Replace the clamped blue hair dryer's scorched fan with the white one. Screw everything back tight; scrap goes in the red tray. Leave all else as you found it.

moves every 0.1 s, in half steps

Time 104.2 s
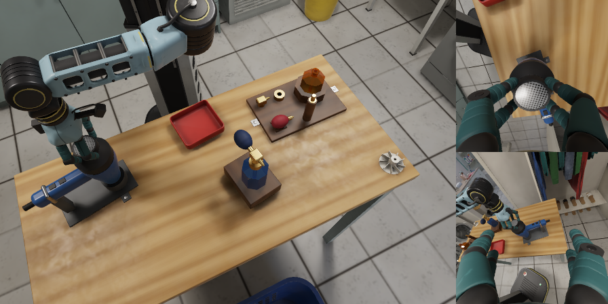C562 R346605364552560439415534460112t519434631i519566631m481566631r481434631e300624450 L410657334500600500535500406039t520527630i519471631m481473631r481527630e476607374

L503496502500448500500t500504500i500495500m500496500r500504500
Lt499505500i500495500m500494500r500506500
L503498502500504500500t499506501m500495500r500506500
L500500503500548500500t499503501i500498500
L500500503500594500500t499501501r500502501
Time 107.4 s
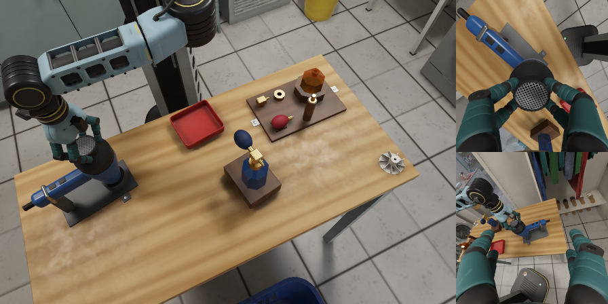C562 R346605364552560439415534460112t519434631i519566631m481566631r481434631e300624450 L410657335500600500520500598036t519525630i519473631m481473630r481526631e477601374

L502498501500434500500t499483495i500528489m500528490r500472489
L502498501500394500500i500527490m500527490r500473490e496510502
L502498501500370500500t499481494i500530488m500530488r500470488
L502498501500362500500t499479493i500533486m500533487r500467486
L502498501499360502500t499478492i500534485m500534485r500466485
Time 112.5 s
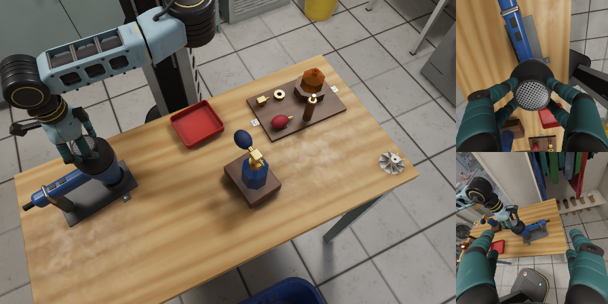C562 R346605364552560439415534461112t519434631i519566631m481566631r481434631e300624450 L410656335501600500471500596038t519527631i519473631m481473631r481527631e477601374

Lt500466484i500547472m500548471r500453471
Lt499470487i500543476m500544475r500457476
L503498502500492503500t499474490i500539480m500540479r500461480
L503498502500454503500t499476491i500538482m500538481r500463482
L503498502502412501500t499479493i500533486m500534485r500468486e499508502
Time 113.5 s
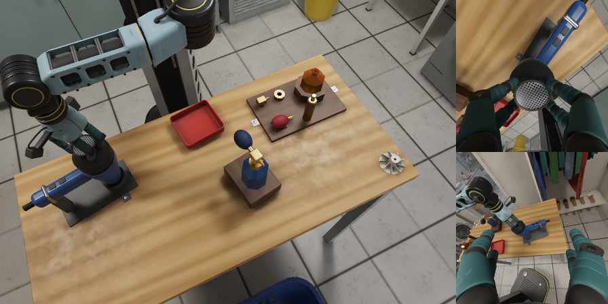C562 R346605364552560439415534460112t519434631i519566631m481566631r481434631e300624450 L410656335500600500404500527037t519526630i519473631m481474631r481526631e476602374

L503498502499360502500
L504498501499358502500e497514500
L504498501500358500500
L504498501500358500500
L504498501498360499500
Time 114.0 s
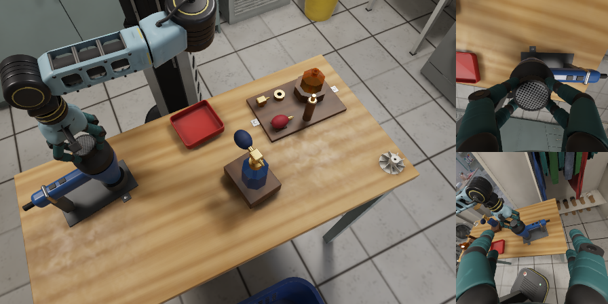C562 R346605364552560439415534460112t519434631i519566631m481566631r481434631e300624450 L410656335500600501426500433037t519526630i519473631m481474631r481526631e477604374

L504498501498360499500i501534486m501534485r501467486
L504498501500360500500
L504498501500360500500
L504498501500360500500
L505498504498360499500
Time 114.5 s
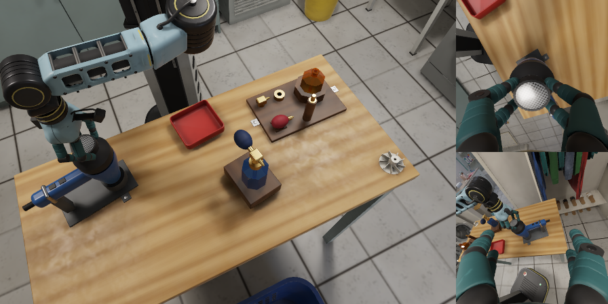C562 R346605364552560439415534460112t519434631i519566631m481566631r481434631e300624450 L410656335500600500517500401037t519526630i519473631m481474631r481526631e476606374

L505498504498358499500
L505498504500358500500
L505498504500358500500i501534486m501534485r501467486
L505498504500360500500i501534486m501534485r501467486
L505498504501368498500t499479493i501534486m501534485r501467486
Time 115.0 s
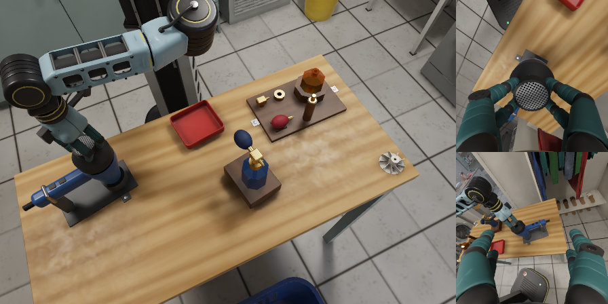C562 R346605364552560439415534460112t519434631i519566631m481566631r481434631e300624450 L410655335500600500593500463037t519526630i519473631m481474631r481526631e476607374

L503498502500404500500i501534486m501534485r501467486
Li501534486m501534485r501467486
Li501534486m501534485r501467486
Li501534486m501534485r501467486
Lt499484496i502526491m502526490r502475491
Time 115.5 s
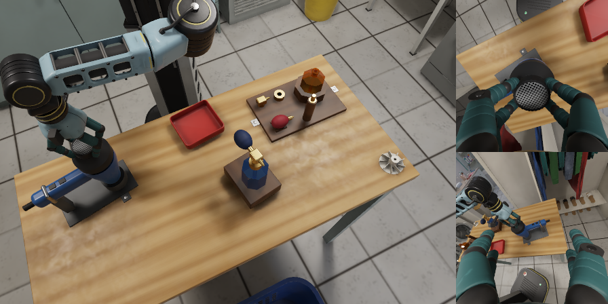C562 R346605364552560439415534460112t519434631i519566631m481566631r481434631e300624450 L411655334500600500600500504037t519527630i519473631m481473631r481526631e476608375

Lt499486496i502524492m502524491r502477492
L502496504i502524492m502525491r502477492
L503494502t499485496i502525492m502525491r502476492
L503490502i502525491m502526491r502475491
L503490502t499484496i502525491m502526491r502475491
L502490504i502525491m502526491r502475491
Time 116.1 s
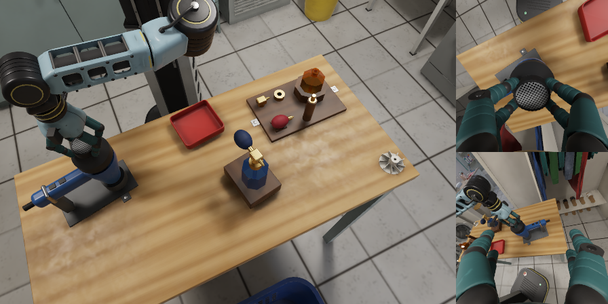C562 R346605364552560439415534460112t519434631i519566631m481566631r481434631e300624450 L411654335500600500600500504038t519527630i519473631m481473631r481526631e476608374

L502494504i502525491m502526491r502475491
Li502525491m502526490r502475491
Li502525491m502526490r502475491
Li502525491m502526491r502475491
Li502525491m502526491r502475491
L503494502i502525491m502526491r502475491
L503472502i502525491m502526491r502475491
L506446502500502500500i502525491m502526491r502475491
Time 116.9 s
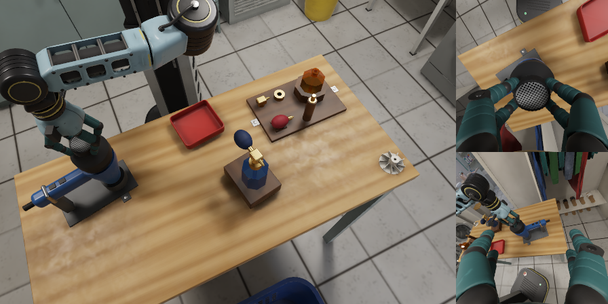C562 R346605364552560439415534460112t519434631i519566631m481566631r481434631e300624450 L411652335500600500600500504038t519527630i519473631m481473631r481526631e476607374

L526426502500520500500i502525491m502526491r502475491
L553424502500544500500i502525491m502526491r502476491
L593446501500578500500t499483495i502527490m502527490r502474490
L626470500500606500500t499481494i502530488m502531488r502470488e607482506
L645492501501626498500t499478493i502534486m502534485r502467486e621490517
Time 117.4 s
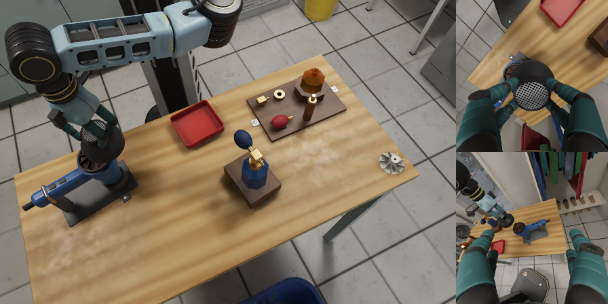C562 R346605364552559439415534460112t519434631i519566631m481566631r481434631e300624450 L426640334499600499591500459037t519527630i519473631m481474631r481526631e487602374

L646506503501636498500t499477492i502535484m502536484r502465484e622492527
L636526503501640498500i502535484m502535484r502466484e605508532
L624546503501640498500i502534484m502535484r502466484e595514537
L600574501501640498500t499478493i502534485m502535484r502466485
L578596502501638498500i502534484m502535484r502466485
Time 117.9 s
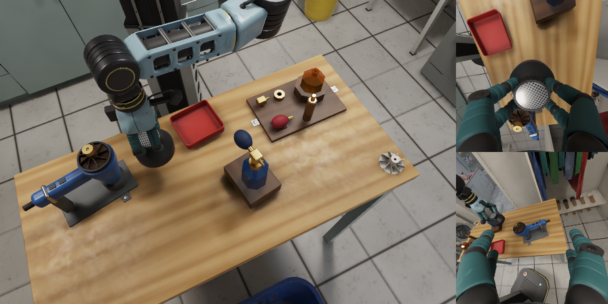C562 R346605364552559439415534460112t519434631i519566631m481566631r481434631e300625450 L451649334499600500515500401037t519527630i519473631m481474631r481526630e510603381

L549616504501638498500i502534484m502535484r502466485
L526628504500636500500i502534484m502535484r502466485
L511634505500632500500i502534485m502535484r502466485
L505632504499624502500i502534485m502535484r502466485
L502620504497604500500i502534485m502535484r502466485
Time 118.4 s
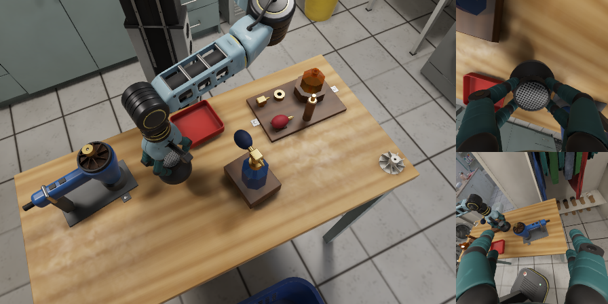C562 R346605364552560439415534461112t519434631i519566631m481566631r481434631e300624450 L456675334500600501429501429037t519527630i519473631m481474631r481526630e513612384

L502604504497584500500i502534485m502535484r502466485
L500584503497554500500i502534485m502535484r502466485
L502568504i502534485m502535484r502466485
L500542503i502534485m502535484r502466485
Li502534485m502535484r502466485
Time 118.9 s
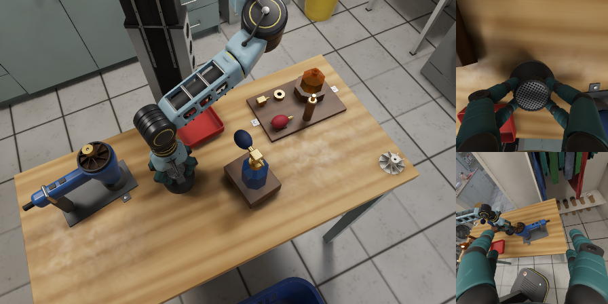C562 R346605364552560439415534461112t519434631i519566631m481566631r481434631e300624450 L456691335500600501411501454037t519527630i519473631m481474631r481526630e511618385

Li502534485m502535484r502466485
Lt499484495i503526490m503527490r503474490
Lt499485496i503524491m503525491r503476492
Li503524491m503525491r503476492
L502502501i503525491m503526491r503476491
L500504503i503525491m503526491r503475491
L502508504i503525491m503526491r503475491
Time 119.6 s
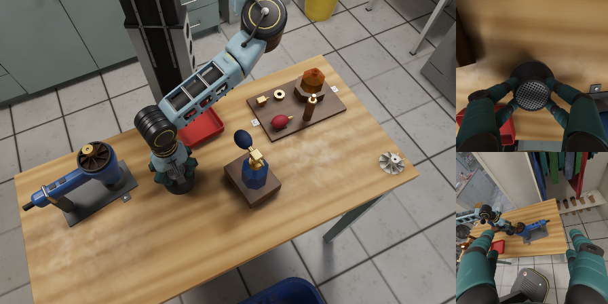C562 R346605364552560439415534460112t519434631i519566631m481566631r481434631e300624450 L456692335500600500411500454037t519527630i519473630m481473631r481526631e511618385

L502508504i503525491m503526491r503475491
L503510502i503525491m503526491r503475491
L502510501i503525491m503526491r503475491
L502510501i503525491m503526491r503475491
L500510503i503525491m503526491r503475491
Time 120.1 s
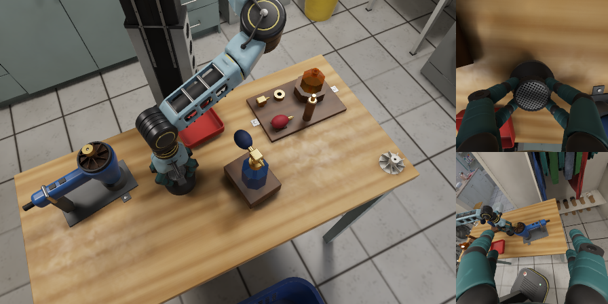C562 R346605364552560439415534460112t519434631i519566631m481566631r481434631e300624450 L456694335500600500411500454037t519527630i519473630m481473631r481526631e510619385

L502498501t499481494i503531488m503531487r503470488
Li503531488m503531487r503470488
L502498501i503530488m503531487r503470488
Li503530487m503531487r503470488
Li503530487m503531487r503470487
Li503530488m503531487r503470488
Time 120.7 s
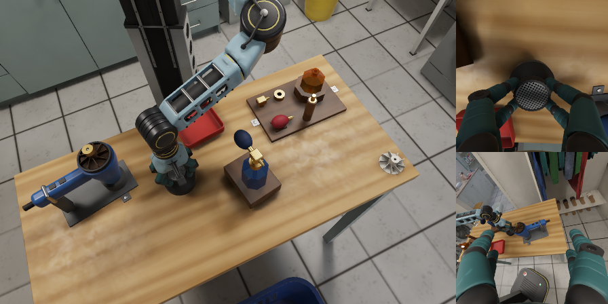C562 R346605364552560439415534460112t519434631i519566631m481566631r481434631e300624450 L456693335500600500411500454037t519527630i519473630m481474631r481526631e510619385

Lt499488497i502519494m502519494r502481494
Lt500498499i500503499m500503499r500497499
Lt500502500i500498500m500498500r500502500
Lt500504500i500497500m500497500r500503500
Lt500507500i500493500m500492500r500508500
Lt500508500i500492500m500491500r500508500
L500492503t500505500i500494500m500494500
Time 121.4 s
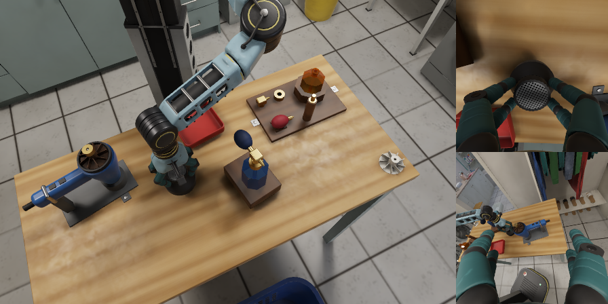C562 R346605364552560439415534460112t519434631i519566631m481566631r481434631e300624450 L456693335500600500411500454052t519534630i519466630m481466631r481534631e510619385

L500470503500502500500i500498500m500498500r500503500
L500446503500514500500t500490500i500505500m500505500r500495500
L502420504500542500500t500493501i500507501m500507501r500493501
L495406506500574500500t500492499i500514498m500515498r500485498
L485402507500602500500t500498500i500502500m500502500r500498500
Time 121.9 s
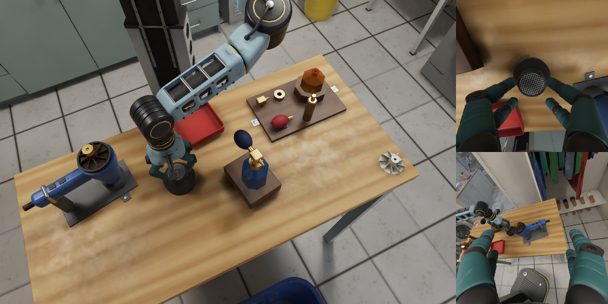C562 R346605364552560439415534460112t519434631i519566631m481566631r481434631e300624450 L456682335500600500404500472041t519529631i519471631m481471631r481529631e513614385

L473408507502620501500t500495500i500507499m500507499r500493499
L459418505502628501500t500481495i500526491m500527490r500474491
L452428502502632501500t500497500i500504500m500505500r500495500
L444438499500632500500t500505501i500494502m500493502r500506502
L438446497500632500500m500486504
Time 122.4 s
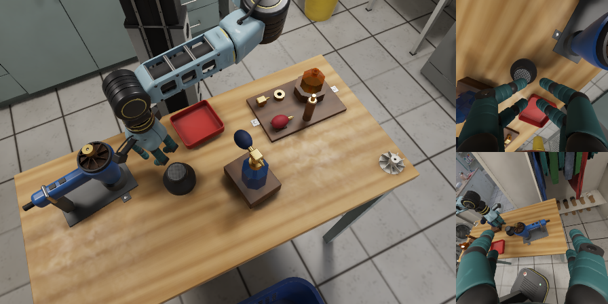C562 R346605364552560439415534461112t519434631i519566631m481566631r481434631e300624450 L447666335500600500418500558023t519521630i519482629m481483629r481518629e509607381

L433452493500632500500
L427454492500632500500
L421454490500632500500r500502500
L415456491499630502500
L408456490499628502500
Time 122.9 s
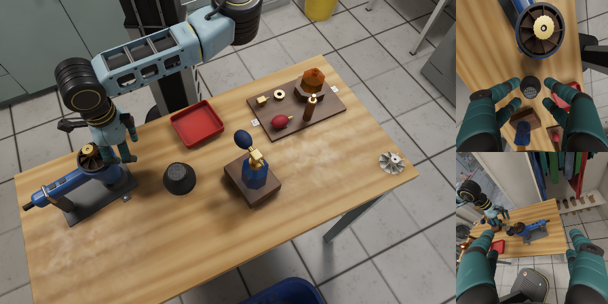C562 R346605364552560439415534461112t519434631i519566631m481566631r481434631e300624450 L432656333500600501499500600035t519526631i519475631m481475631r481526631e496602375

L409462493499620502500
L412472495499604502500
L430484498499580502500
L457492501499548502500
hold
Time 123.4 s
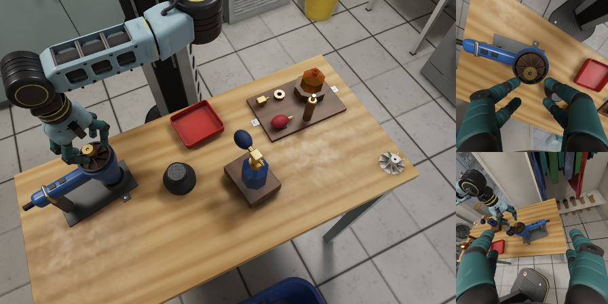C562 R346605364552560439415534461112t519434631i519566631m481566631r481434631e300624450 L415651332500600501563499578035t519526631i519475631m481474631r481526631e480598373

hold
hold
hold
hold
hold
